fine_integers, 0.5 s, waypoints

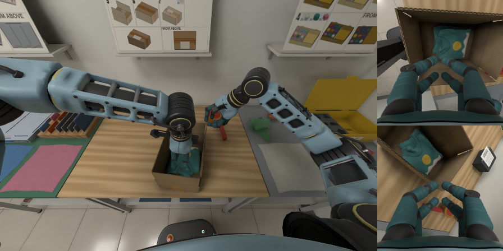R 477 -161 260, 25 38 -89, 84 36 40, 5, tips 19 -10 131, 19 11 131, -19 11 131, -19 -10 131. L 360 -25 232, 10 0 -99, 95 -30 10, 4, tips 18 10 131, 19 -10 131, -19 -10 131, -19 10 131. Base. Head -9 49. Camera 131 -13 644, 65 -10 -75, -15 -99 0
47684,-16132,26013,16008,25845,7404,464,1857,-1029,13134,1857,1055,13096,-1857,1058,13121,-1857,-1038,13092,36048,-2499,23233,24768,18245,1297,418,1849,1011,13102,1857,-1027,13082,-1857,-1007,13098,-1857,976,13117,0,0,0,-1509,8507

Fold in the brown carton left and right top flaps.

54356,-12142,24848,22303,23004,2422,445,1857,-1025,13137,1857,1101,13130,-1857,1087,13125,-1857,-1068,13055,27878,-235,23066,24092,18093,1392,460,1849,1030,13152,1857,-1062,13095,-1857,-1042,13111,-1857,993,13120,6,2,4,-1506,8508
